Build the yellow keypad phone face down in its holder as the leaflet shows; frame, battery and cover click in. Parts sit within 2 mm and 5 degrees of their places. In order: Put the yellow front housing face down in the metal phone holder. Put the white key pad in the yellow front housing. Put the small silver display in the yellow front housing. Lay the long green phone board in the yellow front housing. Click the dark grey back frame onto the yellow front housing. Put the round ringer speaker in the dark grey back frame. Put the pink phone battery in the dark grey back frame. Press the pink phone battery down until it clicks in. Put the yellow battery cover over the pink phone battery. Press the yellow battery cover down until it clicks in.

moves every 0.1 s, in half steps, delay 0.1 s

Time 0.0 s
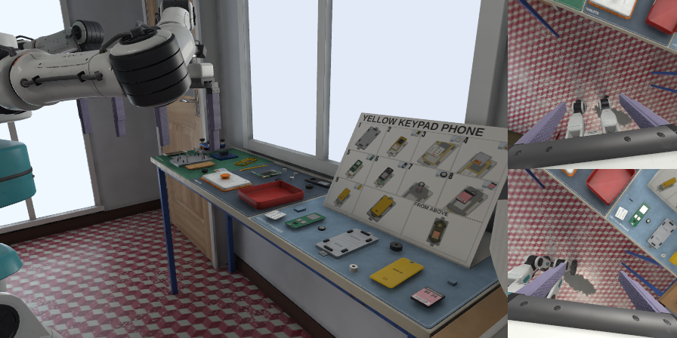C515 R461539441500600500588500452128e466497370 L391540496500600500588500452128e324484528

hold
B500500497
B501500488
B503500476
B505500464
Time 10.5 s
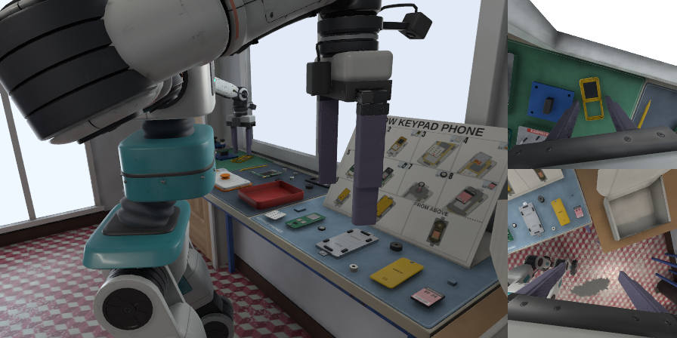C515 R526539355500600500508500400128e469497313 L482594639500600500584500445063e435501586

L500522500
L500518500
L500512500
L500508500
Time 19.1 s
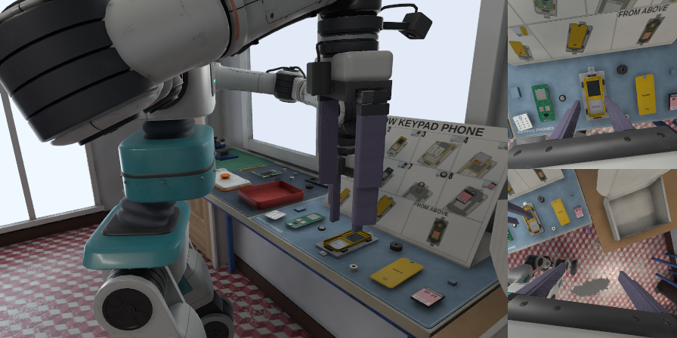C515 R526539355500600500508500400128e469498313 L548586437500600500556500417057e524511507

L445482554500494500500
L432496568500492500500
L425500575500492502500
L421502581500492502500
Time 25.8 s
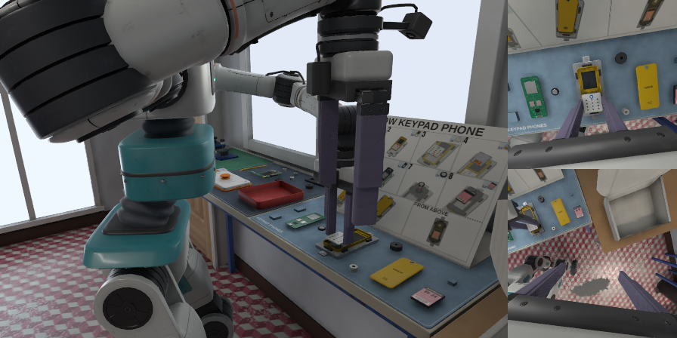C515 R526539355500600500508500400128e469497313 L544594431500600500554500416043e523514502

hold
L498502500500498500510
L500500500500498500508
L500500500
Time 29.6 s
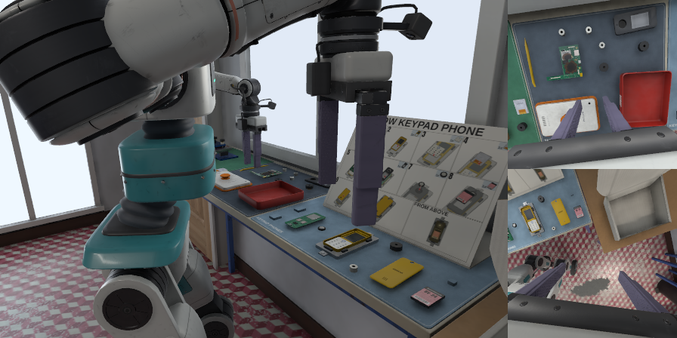C515 R526539355500600500508500400128e469497313 L493582553500600499556499417051e426499584

L435502598e412494457
L434502596e426494458
L432502594
L429506591
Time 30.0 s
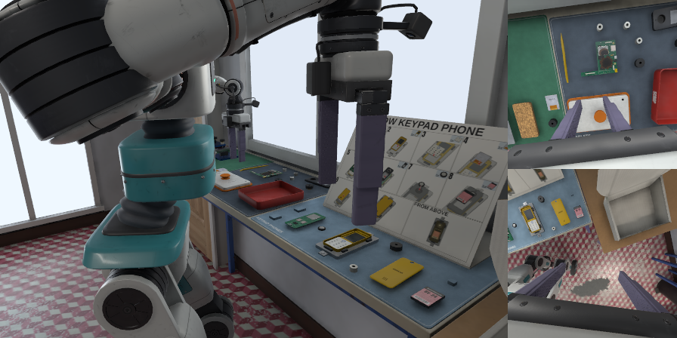C515 R526539355500600500508500400128e469497313 L479582575500600500557499418051e405498575

L431514589e462498470
L442526576
L455536560
L472538538
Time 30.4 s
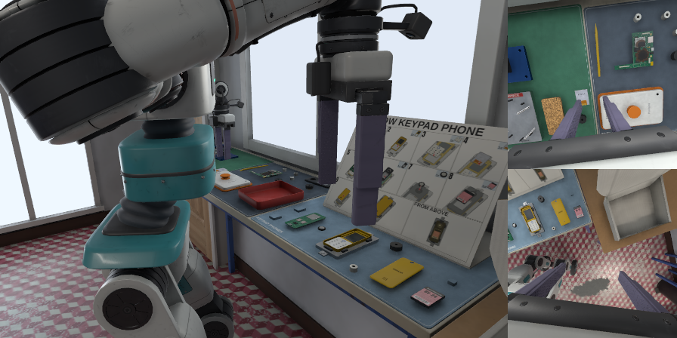C515 R526539355500600500508500400128e469497313 L464585594500600499557499417051e397497568

L490532517
L497518505
L500506500
hold
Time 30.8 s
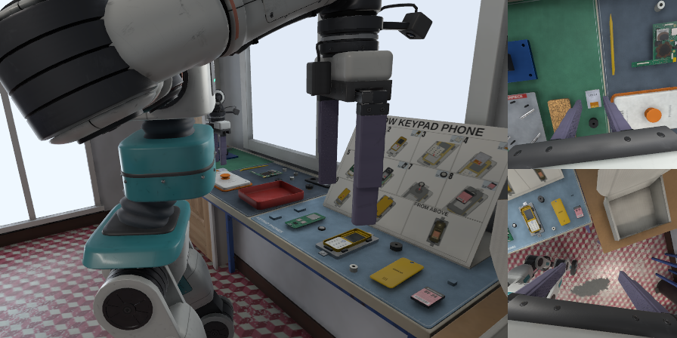C515 R526539355500600500508500400128e469497313 L460592599500600500556500417051e397497569

hold
L500500500
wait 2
L501508496
L501518494
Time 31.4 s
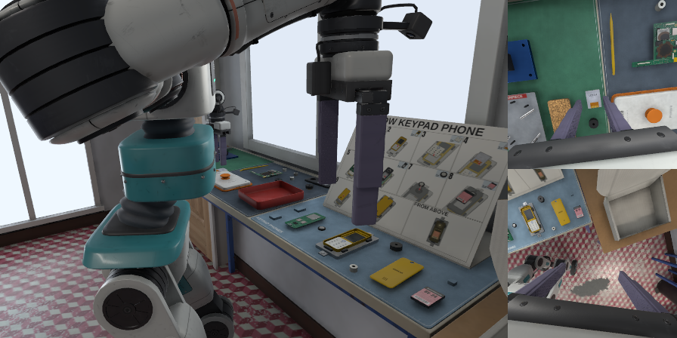C515 R526539355500600500508500400128e469497313 L460592599500600500556500417051e397497569

L501524496e503512503
L502528500
L500524500
L500514500
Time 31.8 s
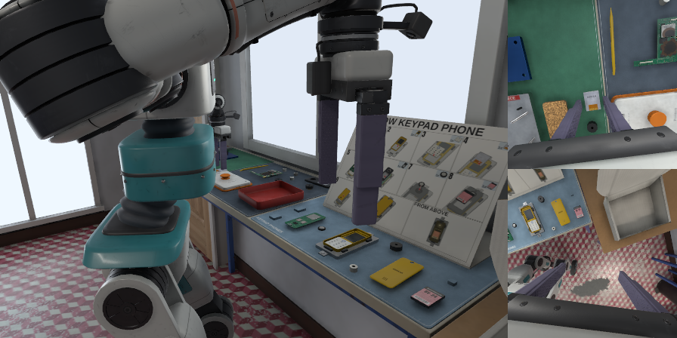C515 R526539355500600500508500400128e469497313 L460597598500600500556500417051e398499570

L500506500
hold
hold
L500500500500500500484
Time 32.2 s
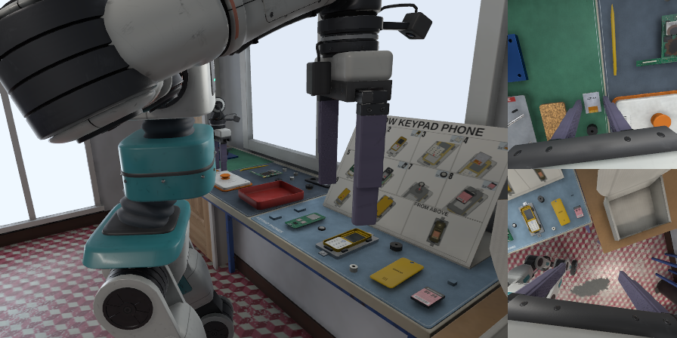C515 R526539355500600500508500400128e469497313 L460599598500600500556500417051e399499570

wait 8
L500500500500500500497
hold
L500500500500500500497
hold
hold
L501476498
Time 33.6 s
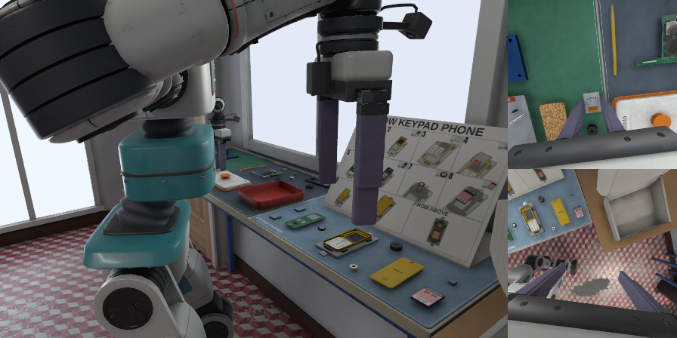C515 R526539355500600500508500400128e469497313 L460599598500600500556500417037e399499570

L506452490
L517438469e485490487
L533434447e490492492
L546446427e503496503
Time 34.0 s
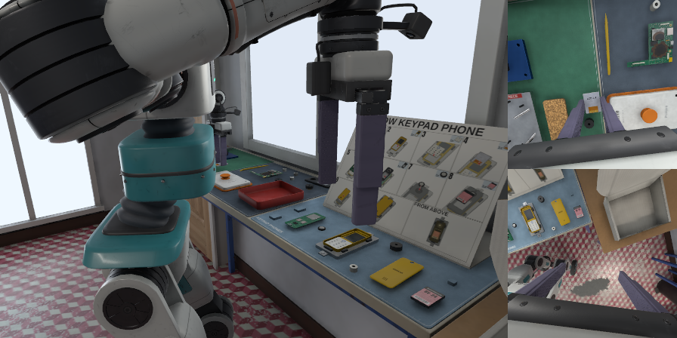C515 R526539355500600500508500400128e469497313 L462590595500600500556500417037e397497568

L555468411498500500500e521498518
L559484404e536504529
L559494402e552506537
L561500401e562512543
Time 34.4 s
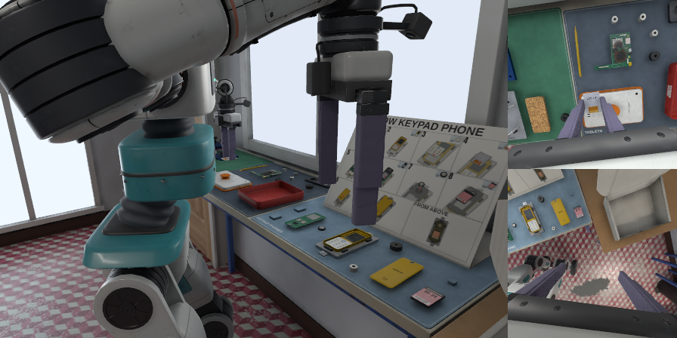C515 R526539355500600500508500400128e469497313 L473582576500600500556500417037e401497572

L561502401
L561500401
L558500400
L558500400
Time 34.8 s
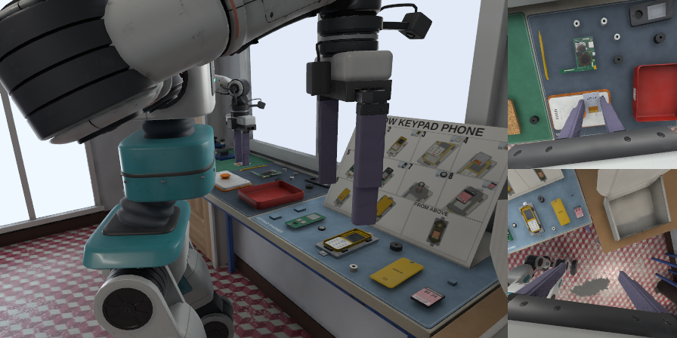C515 R526539355500600500508500400128e469497313 L487582554500600500556501417037e419499582

L561500401498502499500
L563500401
L561500401
L561500401e654504473
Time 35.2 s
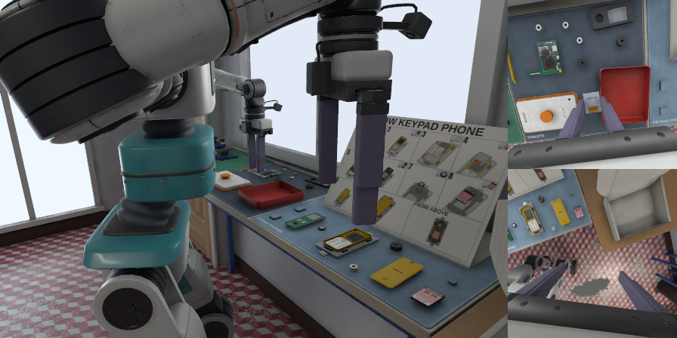C515 R526539355500600500508500400128e469497313 L500582532500600500555500417037e450502587

L560500399e648504456
L561498401e636504443
L558500400e623508431
L561498401
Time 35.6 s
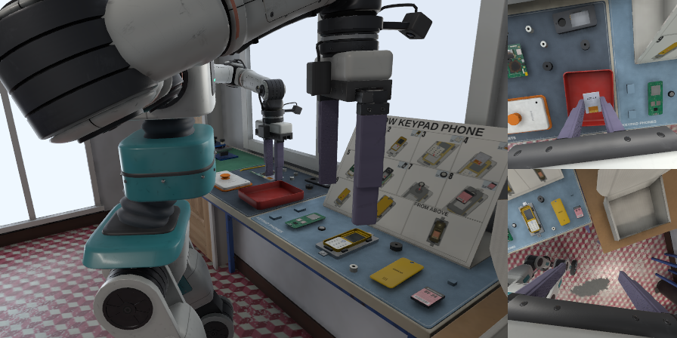C515 R526539355500600500508500400128e469497313 L513582510500600500556500417037e484503578

L560498399
L558500400500502500500
L561500401
L561500401
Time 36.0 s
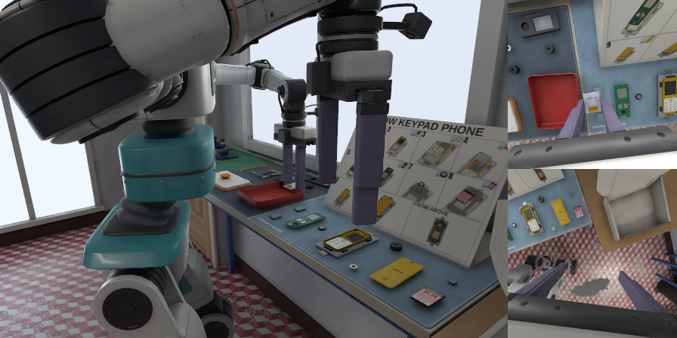C515 R526539355500600500508500400128e469497313 L527581488499600501555501417037e507505559

L561500401
L561500401
L561500401
L561504401
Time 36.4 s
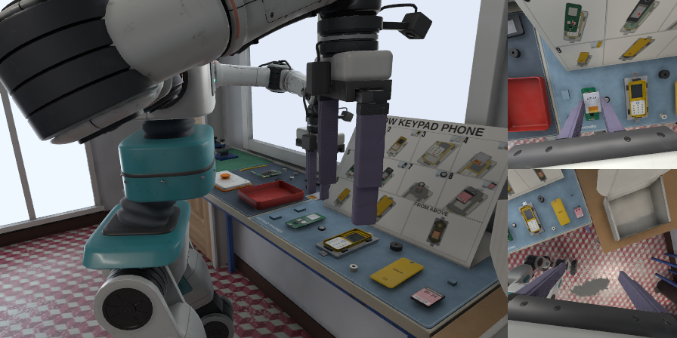C515 R526539355500600500508500400128e469497313 L540581465499600501555501417037e520506537

L560512406497502497500
L552522418
L542530434
L528534461
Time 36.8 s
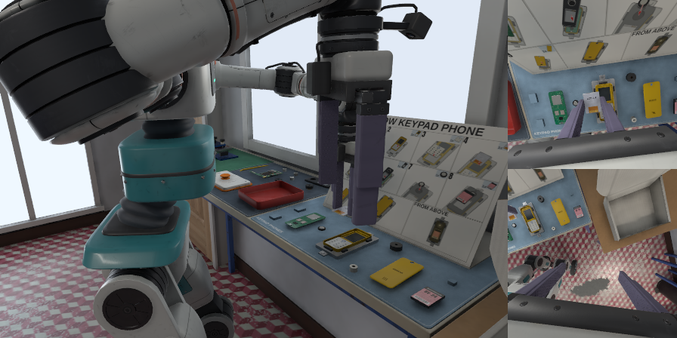C515 R526539355500600500508500400128e469497313 L552584445499600500555501416037e524509514

L514532482
L507520496
hold
hold
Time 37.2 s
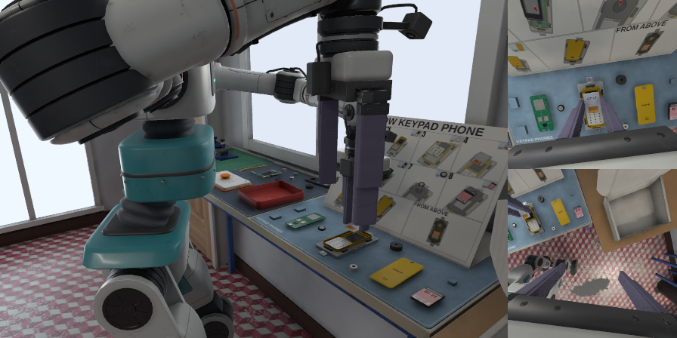C515 R526539355500600500508500400128e469497313 L556590439500600500555500416037e524512506

hold
hold
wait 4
L500508500
L500514498500502502500
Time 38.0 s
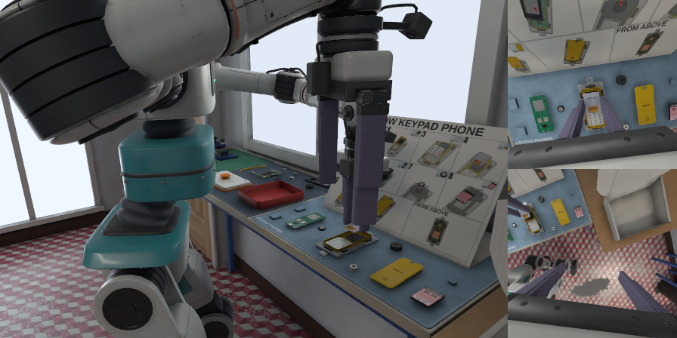C515 R526539355500600500508500400128e469497313 L556590439500600500555499416037e524512506

L500518498
L500518500
L500514500
L500510500
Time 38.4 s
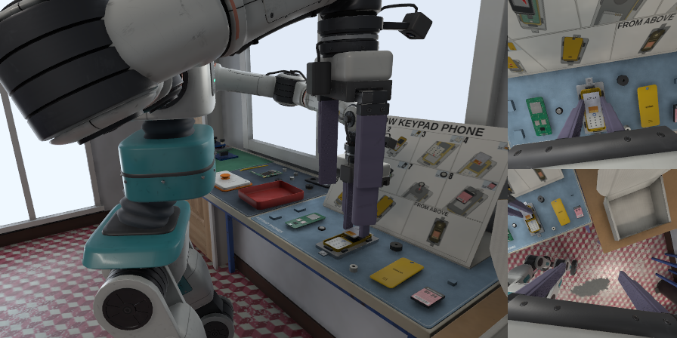C515 R526539355500600500508500400128e469497313 L556594439499600500554500416037e523514505

hold
L500502500500500500508
hold
hold
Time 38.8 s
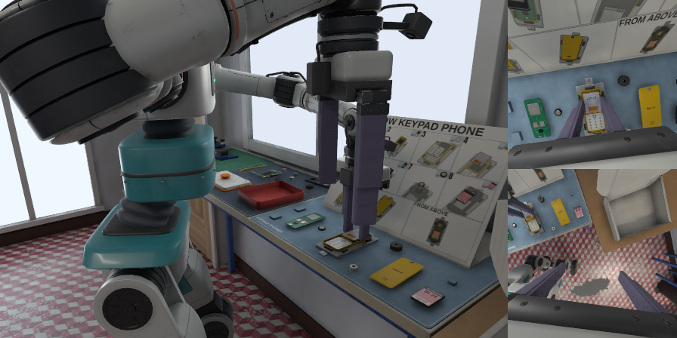C515 R526539355500600500508500400128e469497313 L556595439500600500554500416037e523515505

hold
hold
hold
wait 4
L497476503
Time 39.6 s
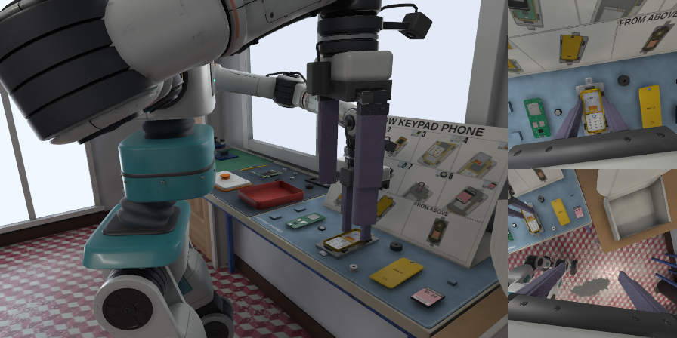C515 R526539355500600500508500400128e469497313 L556595439500600500554500416045e523515505

L494454508500500498513
L484454518
L471466532
L453482552
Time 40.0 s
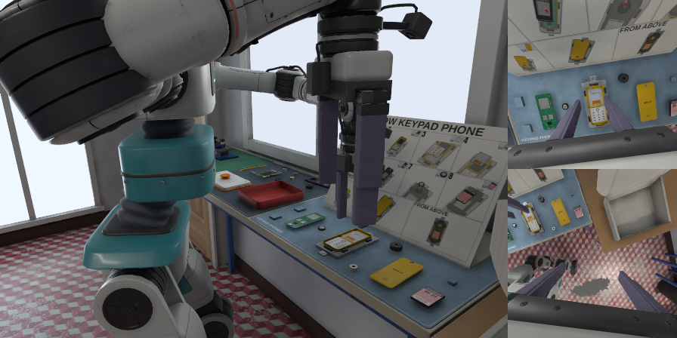C515 R526539355500600500508500400128e469497313 L553587442501600499554499416058e524511510

L436494569
L428500579500498502500
L428502579
L438510566
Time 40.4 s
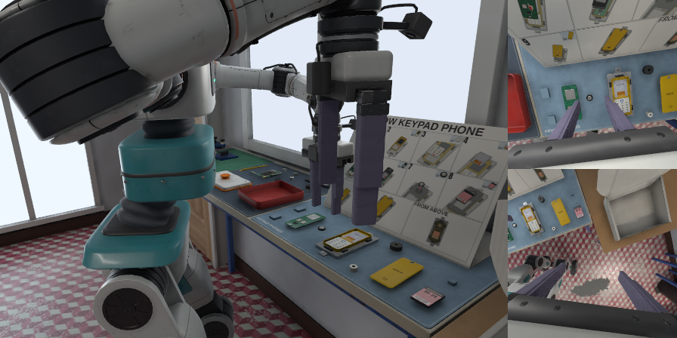C515 R526539355500600500508500400128e469497313 L539585457501600499554499416058e522509528

L454518550
L472528529
L487532513
L497520503
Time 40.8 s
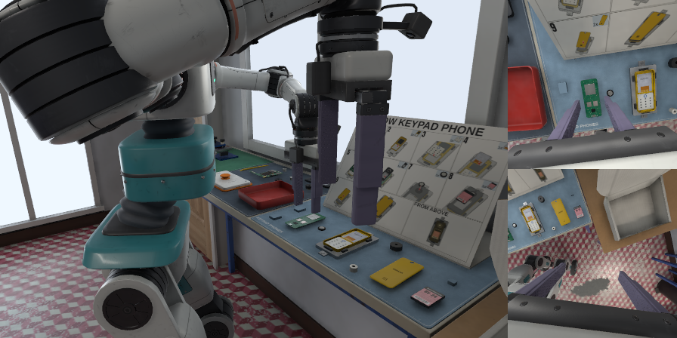C515 R526539355500600500508500400128e469497313 L530590466500600499555499416058e518510540

Le501496498
hold
L500500500
hold
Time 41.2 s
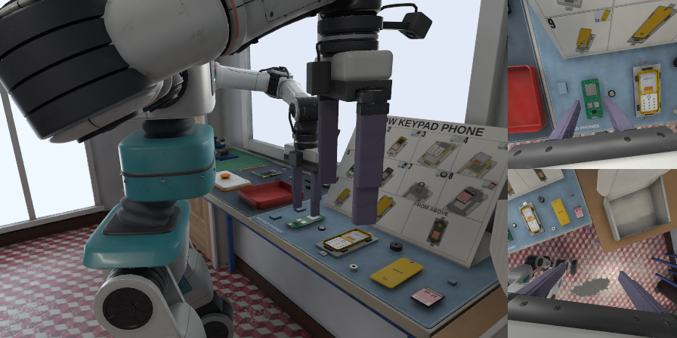C515 R526539355500600500508500400128e469497313 L530591467500600500555500416058e518511540

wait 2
L500508498
L498518499
L498524499
L500524498
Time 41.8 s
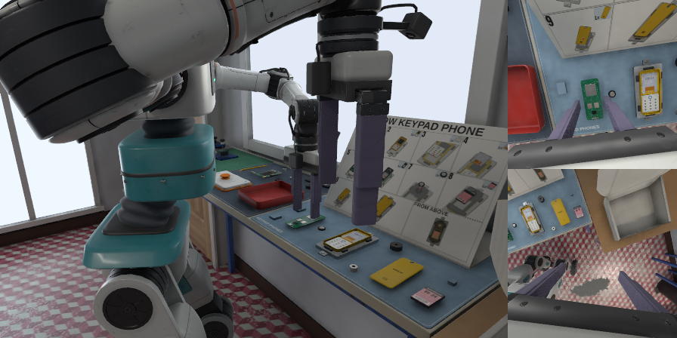C515 R526539355500600500508500400128e469497313 L530593466500600500555500416058e518512539

L500518500
L500512502
hold
L500502500
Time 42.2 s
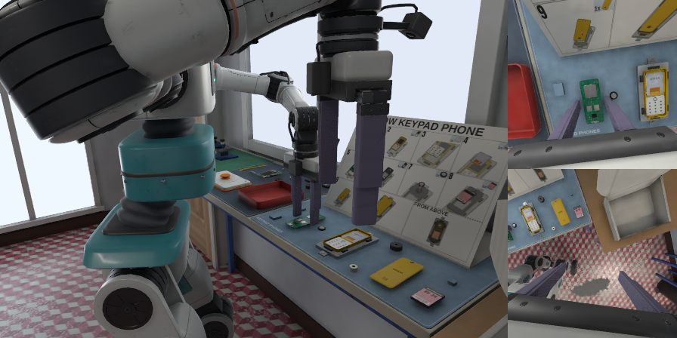C515 R526539355500600500508500400128e469497313 L530597466500600500554500416058e518514539

L500500500500500500484
hold
hold
hold
hold
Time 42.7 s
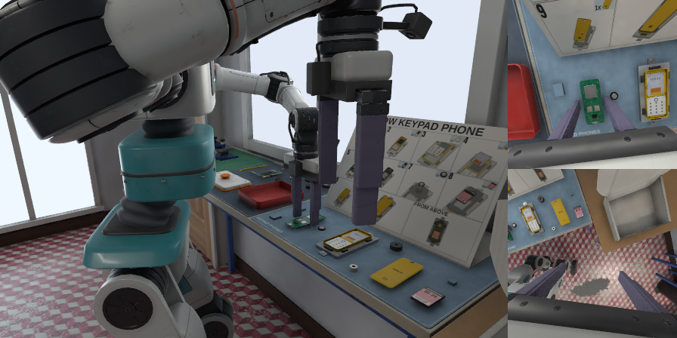C515 R526539355500600500508500400128e469497313 L530598466500600500554500416054e517514539

hold
hold
L500500500500500500496
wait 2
L501476498
L502452493
L509444486
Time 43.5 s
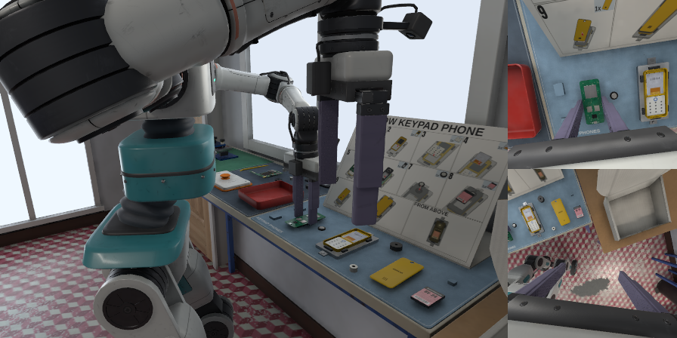C515 R526539355500600500508500400128e469497313 L530596466500600500554500416044e518513539

L520450471
L533472449
L545492430
L556500415
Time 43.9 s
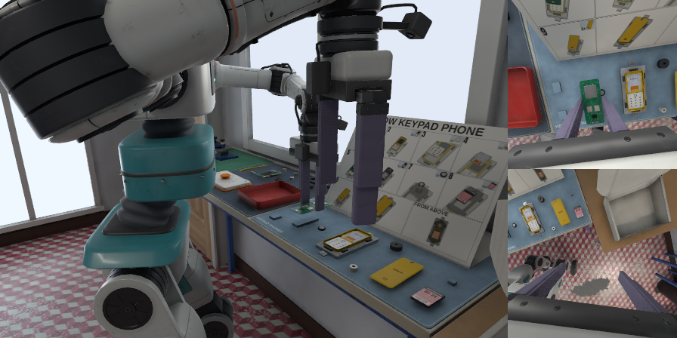C515 R526539355500600500508500400128e469497313 L535586459500600500554500416044e521509533

L560500407
L554506417
L542512436
L526522461
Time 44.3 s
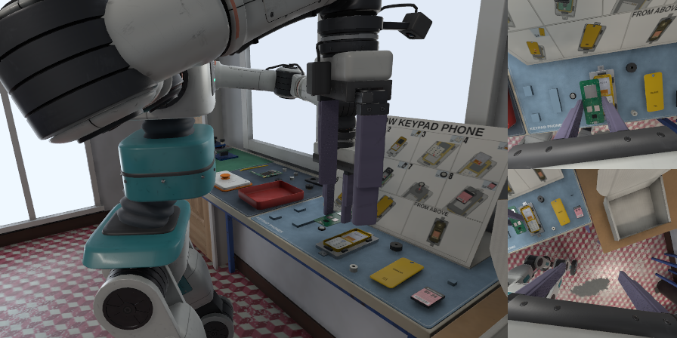C515 R526539355500600500508500400128e469497313 L546586441499600501554501416044e524510511

L514530482
L505522495
hold
hold
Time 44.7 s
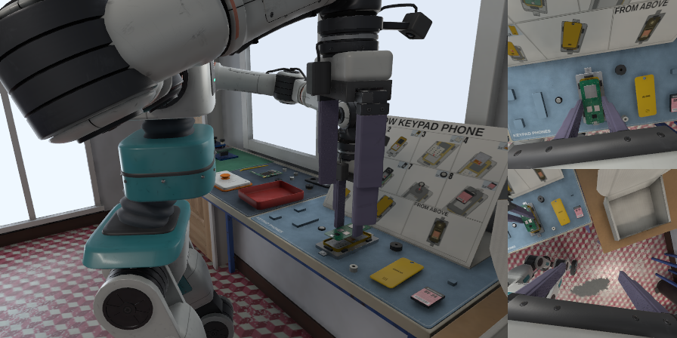C515 R526539355500600500508500400128e469497313 L550591435500600500554500416044e524512505

hold
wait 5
L502506501
L502512501
L500516500
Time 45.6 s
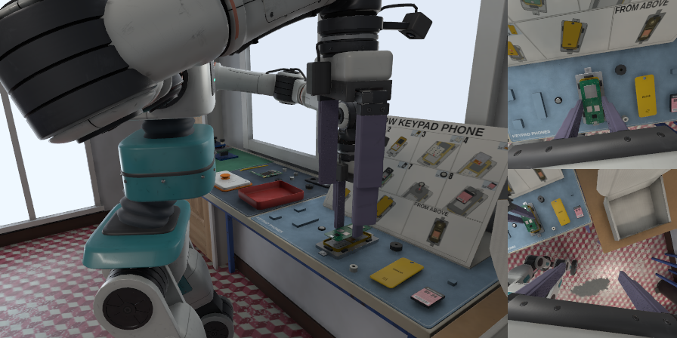C515 R526539355500600500508500400128e469497313 L550591435500600500554500416044e524512505

L500516500
L500512500
L500508500
hold
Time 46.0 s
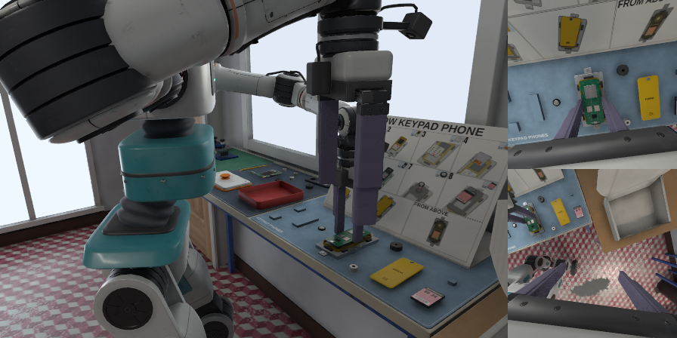C515 R526539355500600500508500400128e469497313 L550595435500600500554500416044e523514504

L500502500500500500510
L500500500500500500507
hold
hold
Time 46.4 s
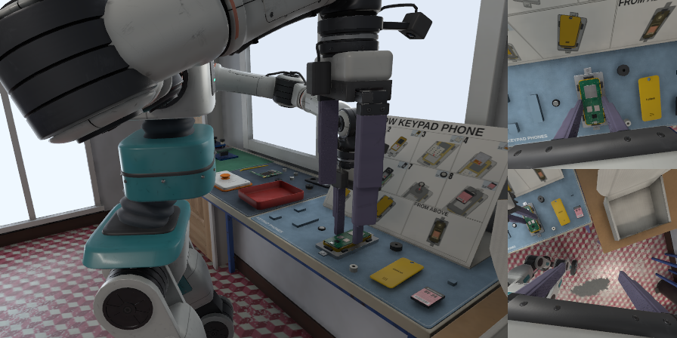C515 R526539355500600500508500400128e469497313 L550595435500600500555500416054e523514504

hold
hold
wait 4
L497478505
L491454513500500500540
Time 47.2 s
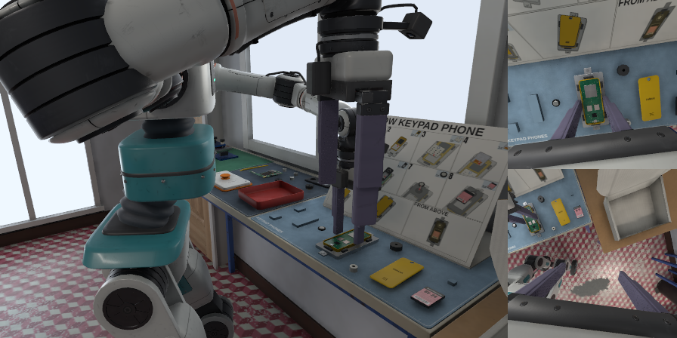C515 R526539355500600500508500400128e469497313 L550595435500600500554500416051e523514504

L477444534500500500540
L462446556500498500540
L449464578500498502540
L442484592500498502540
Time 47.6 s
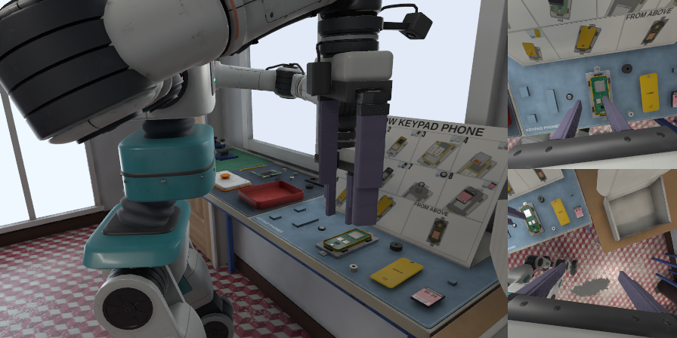C515 R526539355500600500508500400128e469497313 L544583445501600500555499417068e524507520

L444494602502498501540
L452500608502498501536
L463502614
L472502616500498502500
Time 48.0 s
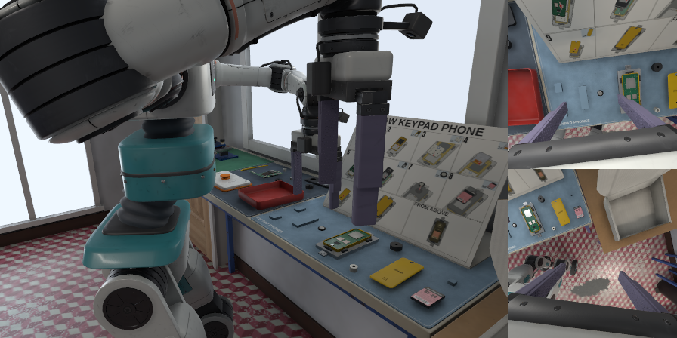C515 R526539355500600500508500400128e469497313 L534582464501600500556499417127e519506538

L485502617
L493502619502498501500
L503500616502498501500
L511500617500498502500
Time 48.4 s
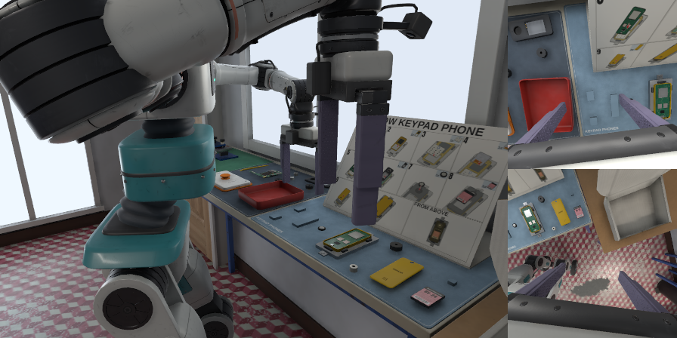C515 R526539355500600500508500400128e469497313 L530582490501600500557499418127e505505561

L521500614500498502500e428486560
L529500612502496501500
L540500608
L551502603
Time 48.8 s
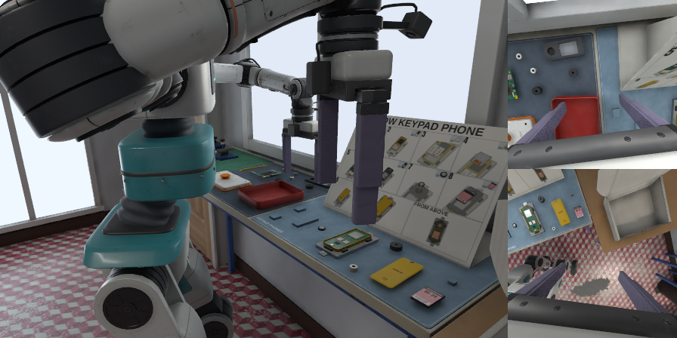C515 R526539355500600500508500400128e469497312 L535582515500600499559499419127e489503575

L561504599502498500500
L565508591
L559522576
L549534558
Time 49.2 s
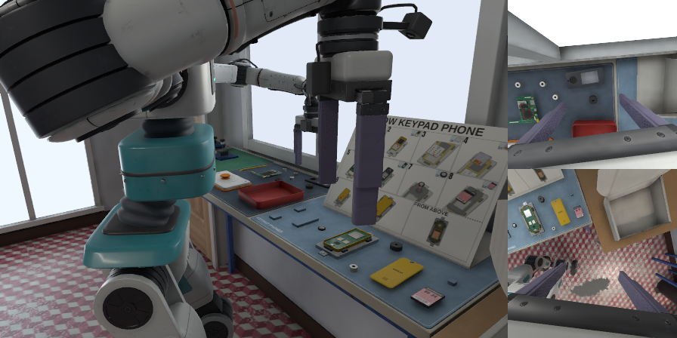C515 R526539355500600500508500400128e469497312 L549583540500600500560500420127e486504577

L529538536
L514534515
L505520503
L500506500500498500500
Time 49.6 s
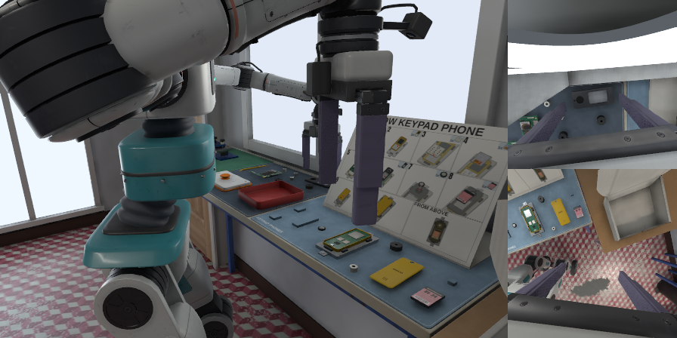C515 R526539355500600500508500400128e469497312 L555590547500600500560500420127e488506575

hold
hold
hold
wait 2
L501506498
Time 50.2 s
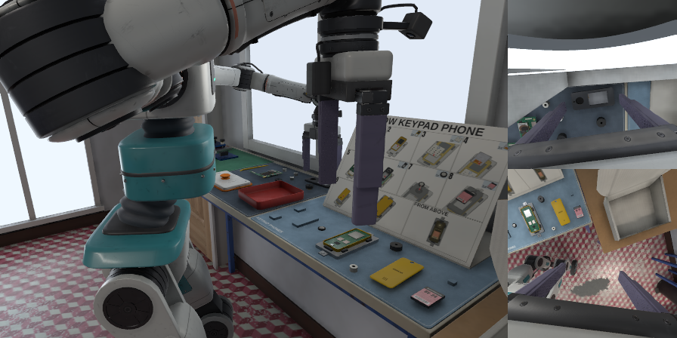C515 R526539355500600500508500400128e469497313 L555591547499600500560500420127e488506575

L501514498
L500520498
L500524498
L500524498
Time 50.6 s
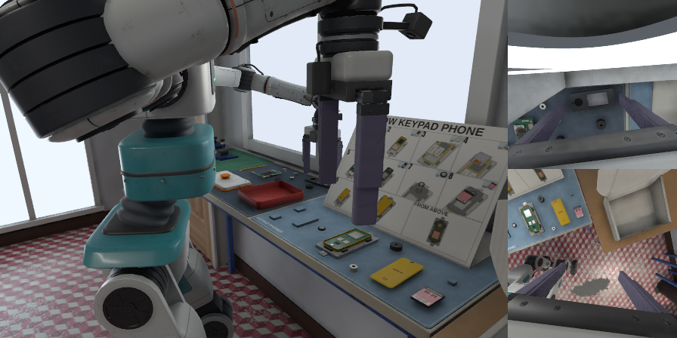C515 R526539355500600500508500400128e469497313 L555594546499600500560500420127e488507575

L500520500
L500514500
L500508500
L500504500
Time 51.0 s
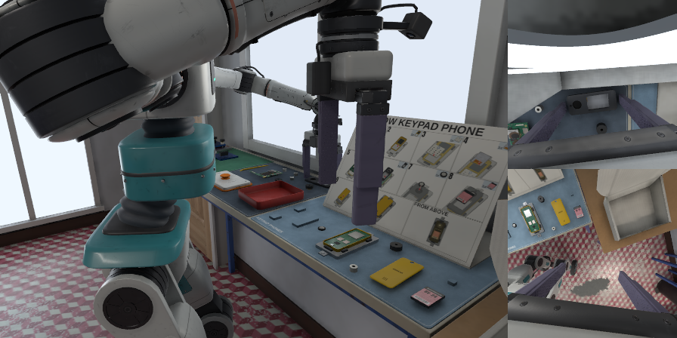C515 R526539355500600500508500400128e469497313 L555598546499600500560500420127e489509574

hold
hold
L500500500500500498482
hold
hold
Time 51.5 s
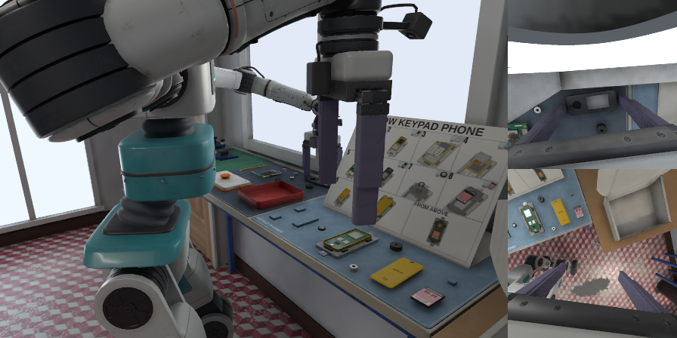C515 R526539355500600500508500400128e469497313 L555598546500600500560500420127e488509574

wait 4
L500500500500500500492
hold
hold
L497474497500502500500e497484505
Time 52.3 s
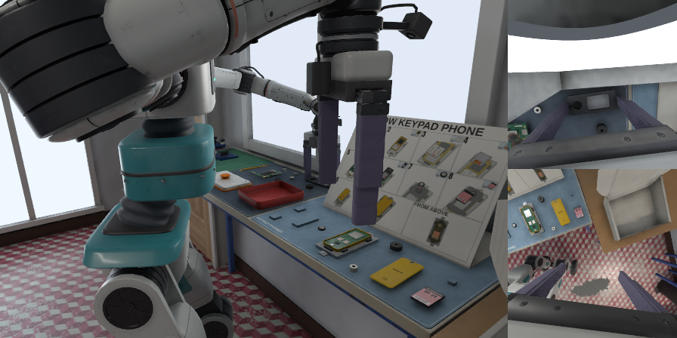C515 R526539355500600500508500400128e469497313 L555598546500600500560500420115e488509574

L492448492500504502500e494472508
L479432474500512502500
L464432451500520500500
L446452431500530500500
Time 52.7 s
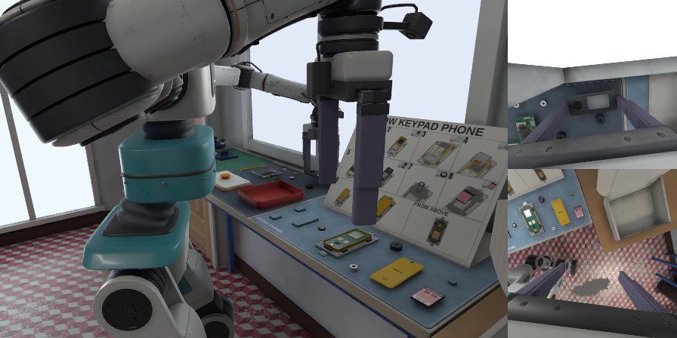C515 R526539355500600500508500400128e469498313 L552589543500600500557500417115e487505576

L437474416500536502500
L440490405500540502500
L451498399499544502500
L467502395499546502500
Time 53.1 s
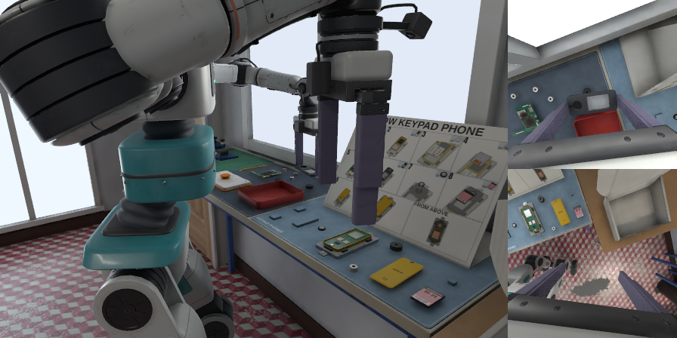C515 R526539355500600500508500400128e469498313 L538582523501600501529501404115e488503575

L480502392498546500500
L496500390498546500500e572496442
L508500389498548500500e577496428
L517500389500546500500
